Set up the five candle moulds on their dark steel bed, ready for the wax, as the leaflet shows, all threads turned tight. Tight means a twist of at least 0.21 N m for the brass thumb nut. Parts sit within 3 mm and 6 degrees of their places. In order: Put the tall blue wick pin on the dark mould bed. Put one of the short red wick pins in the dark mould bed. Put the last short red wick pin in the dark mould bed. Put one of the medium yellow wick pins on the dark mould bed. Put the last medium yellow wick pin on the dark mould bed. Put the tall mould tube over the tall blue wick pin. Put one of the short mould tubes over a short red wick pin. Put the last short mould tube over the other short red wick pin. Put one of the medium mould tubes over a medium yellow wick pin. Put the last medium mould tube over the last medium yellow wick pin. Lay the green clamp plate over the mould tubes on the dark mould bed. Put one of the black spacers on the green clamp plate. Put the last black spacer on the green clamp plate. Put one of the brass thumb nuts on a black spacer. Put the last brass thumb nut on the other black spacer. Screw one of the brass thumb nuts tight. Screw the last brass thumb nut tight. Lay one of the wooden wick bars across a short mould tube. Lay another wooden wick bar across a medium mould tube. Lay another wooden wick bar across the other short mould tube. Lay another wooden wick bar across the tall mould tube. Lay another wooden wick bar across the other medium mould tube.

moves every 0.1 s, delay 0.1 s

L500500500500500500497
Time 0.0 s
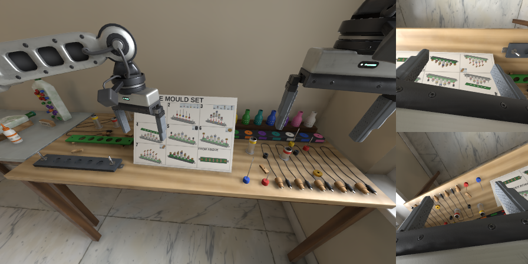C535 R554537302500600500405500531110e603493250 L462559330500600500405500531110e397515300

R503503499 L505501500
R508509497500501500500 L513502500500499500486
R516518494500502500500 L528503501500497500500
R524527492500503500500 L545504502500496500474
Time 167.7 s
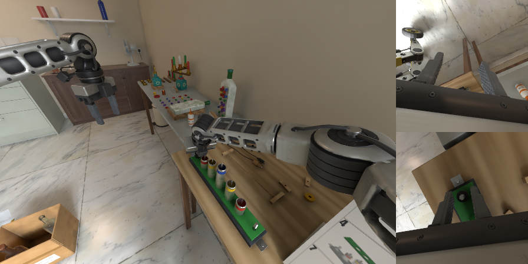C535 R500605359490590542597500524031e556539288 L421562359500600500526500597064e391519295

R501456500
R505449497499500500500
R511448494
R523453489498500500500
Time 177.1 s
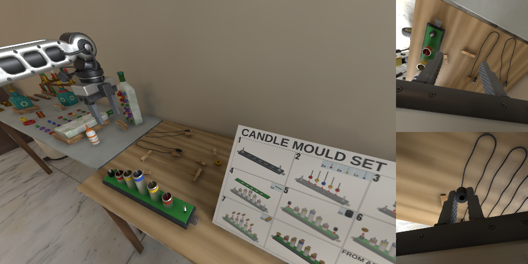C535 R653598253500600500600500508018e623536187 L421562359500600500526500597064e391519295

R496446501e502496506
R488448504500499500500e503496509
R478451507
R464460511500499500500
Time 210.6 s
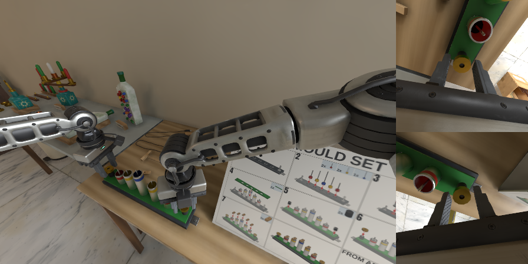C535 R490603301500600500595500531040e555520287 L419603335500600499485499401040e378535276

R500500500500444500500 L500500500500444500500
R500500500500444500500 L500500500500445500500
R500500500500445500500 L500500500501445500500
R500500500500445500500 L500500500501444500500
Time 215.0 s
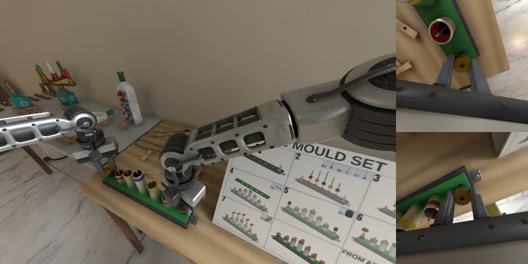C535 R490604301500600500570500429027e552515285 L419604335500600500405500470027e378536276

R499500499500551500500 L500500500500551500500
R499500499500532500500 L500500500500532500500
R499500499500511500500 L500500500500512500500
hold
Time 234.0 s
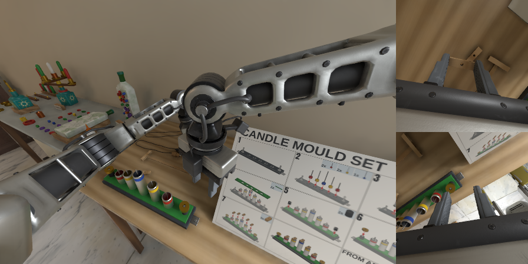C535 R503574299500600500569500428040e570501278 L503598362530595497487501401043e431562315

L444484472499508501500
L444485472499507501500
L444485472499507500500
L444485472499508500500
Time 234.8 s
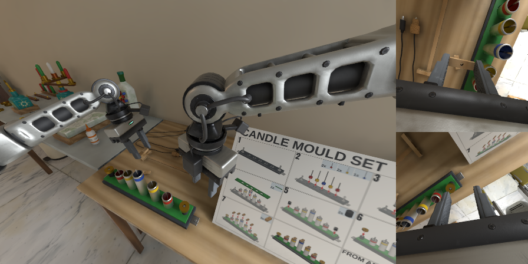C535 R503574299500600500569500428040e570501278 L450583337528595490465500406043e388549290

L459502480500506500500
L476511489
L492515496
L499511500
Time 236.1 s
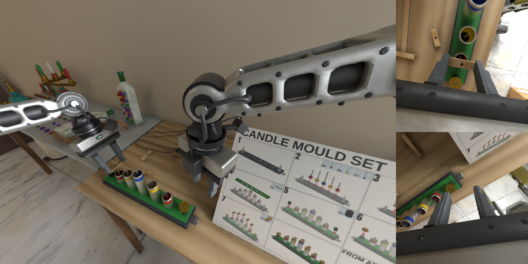C535 R503574299500600500569500428040e570500278 L433591328527595487457500410043e378533275

L500511500
L500511500
L500512500
L500508500
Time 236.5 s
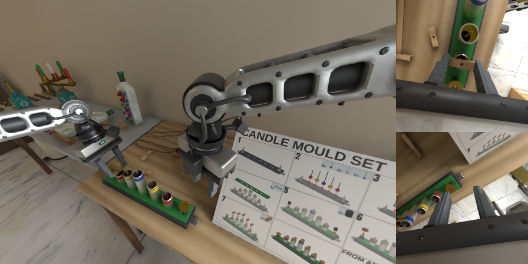C535 R503574299500600500569500428040e570501278 L433596328527595487457500410043e378534275

L500502500500501500500
hold
hold
L500502500500500500512
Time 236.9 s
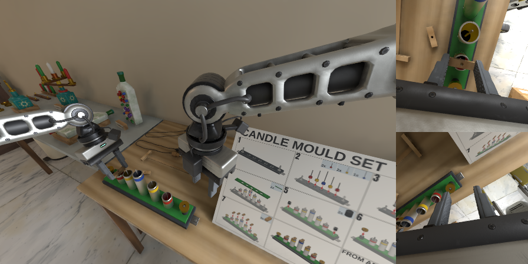C535 R503574299500600500569500428040e570501278 L432598328527595487457500410043e378534276

hold
hold
hold
L500495500
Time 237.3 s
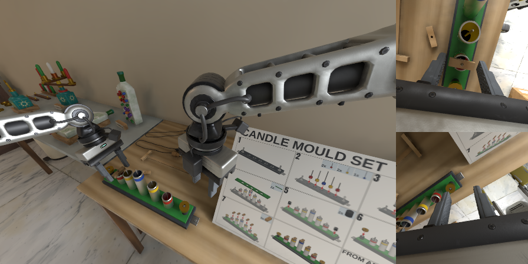C535 R503574299500600500569500428040e570500278 L432598328527595487457500410055e378535276

L500487500
L501475501500497501500
L502463502500493501500
L504463505501484502500
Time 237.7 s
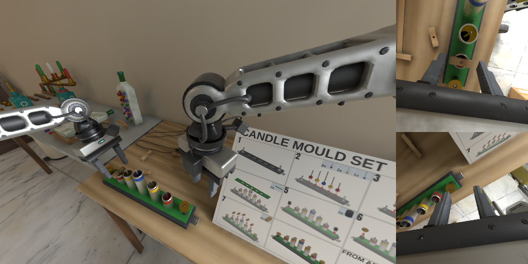C535 R503574299500600500569500428040e570500278 L433592328527596488458500409055e378533275

L507474508501473504500
L509485509500467505500
L509492510500465505500
L508495510500464505503
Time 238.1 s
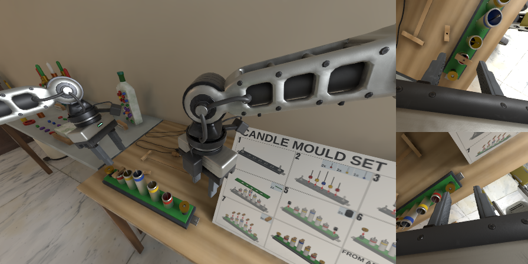C535 R503574299500600500569500428040e570501278 L435580331524597498493500400055e378533276

L509497509499464505500
L509499508498464505500
L508500509497464504500
L508501508496464504500
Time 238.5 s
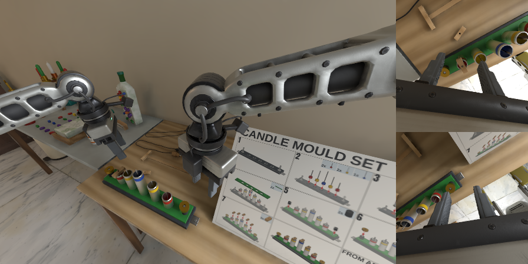C535 R503574299500600500569500428040e570501278 L439579335515599507540500408058e381541282

L508503507496464504500
L508505507496464503503
L509506507495464502500e513505517
L509512506495465502500e512501515
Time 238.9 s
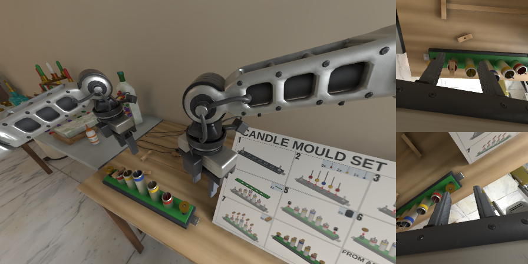C535 R503574299500600500569500428040e570500278 L443580338504600506586500448059e388549291

L509519506495467502500e509502511
L506527504496475501500
L503531502498488500500
L501534500500497499500
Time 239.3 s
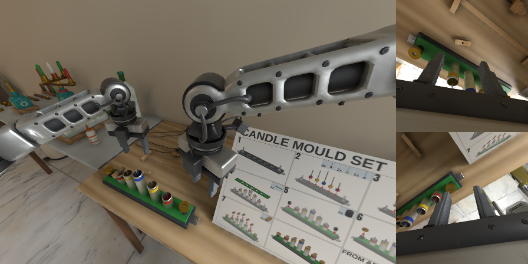C535 R503574299500600500569500428040e570500278 L446588341500600500600500493061e392550296

L500534500
L500530500
L500523500500500500500
L500515500
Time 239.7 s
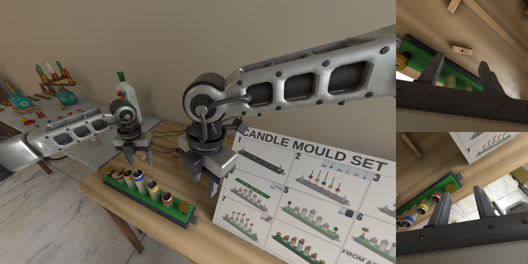C535 R503574299500600500569500428040e570500278 L447602341500600500600500496061e392554294

hold
L500501500
hold
hold
L500506500
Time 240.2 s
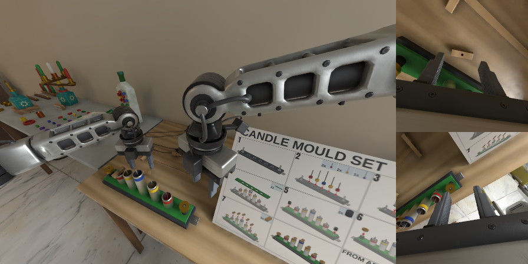C535 R503574299500600500569500428040e570500278 L447606341500600500600500496061e392555294

L501512500
L501517500
L501519500
L500516499
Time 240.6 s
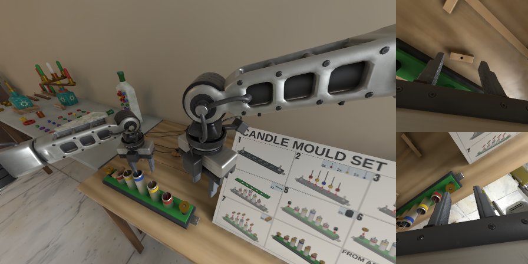C535 R503574299500600500569500428040e570500278 L447610341500600500600500496061e392556294

L500510499
L500504500
L500501501
hold
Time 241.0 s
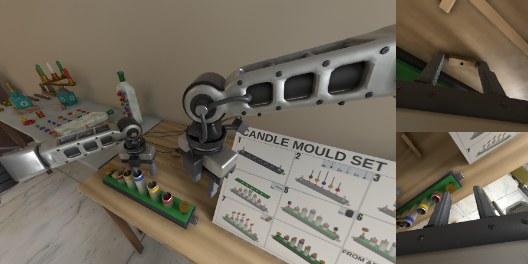C535 R503574299500600500569500428040e570500278 L447616341500600500600500496061e393558293

L500500500500499500460
L500500500500499500460
L500500500500500500460
L500500500500500500490
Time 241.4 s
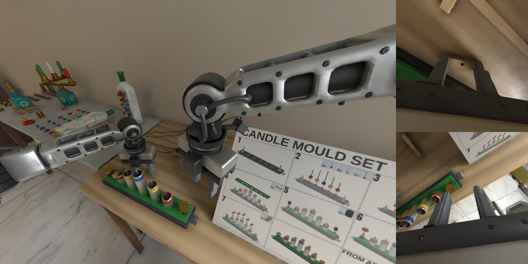C535 R503574299500600500569500428040e570500278 L447616341500600500600500497043e393558293

L500500500500500500490
L500500500500500500490
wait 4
L500491500
L500481500
L500466499500498500500
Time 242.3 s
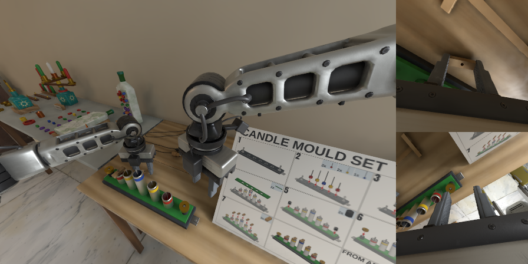C535 R503574299500600500569500428040e570500278 L447613341500600500600500497043e393558293

L499455496500494500500
L498451491500484500500
L497453485500473500500
L496461482499466500500
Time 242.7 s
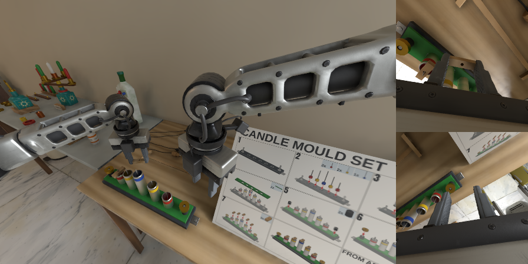C535 R503574299500600500569500428040e570500278 L446594338500600500599500515043e391552294

L496469480499463500500
L496474480499462500500
L495478480499462500500
L496485480499462500500
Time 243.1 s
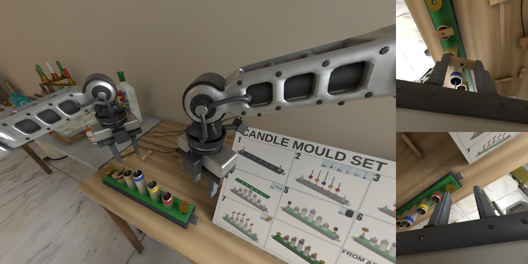C535 R503574299500600500569500428040e570500278 L444580329500600500576500565043e387547291

L497493481500465500500
L498505489500479500500
L499514496
L500512500499499500500
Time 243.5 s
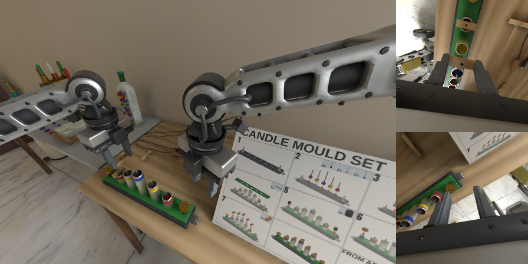C535 R503574299500600500569500428040e570500278 L443579323500600500544500590043e384543287

hold
hold
hold
L500506500
L500513500
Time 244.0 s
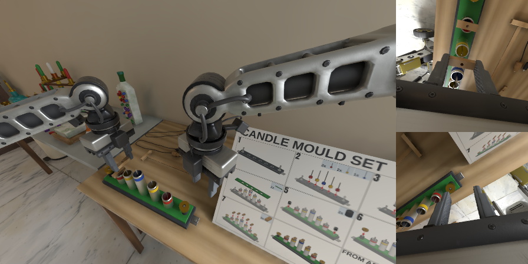C535 R503574299500600500569500428040e570500278 L443581323500600500544501590043e384543286

L500515500
L500513500
L500512500
L500511500
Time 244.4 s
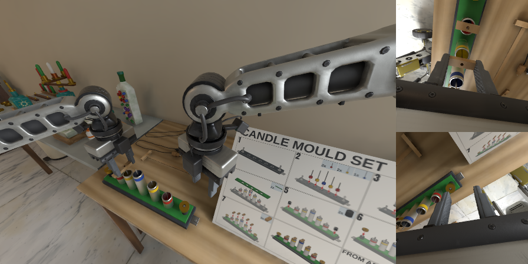C535 R503574299500600500569500428040e570500278 L443587323500600499544501590043e383543285

L500511500
L500512500
L500508500
hold
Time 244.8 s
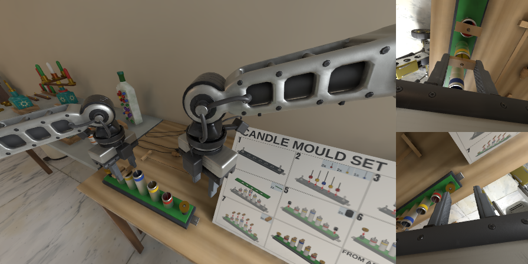C535 R503574299500600500569500428040e570500278 L443591323500600500544501590043e383544284

hold
L500501500500500499512
hold
hold
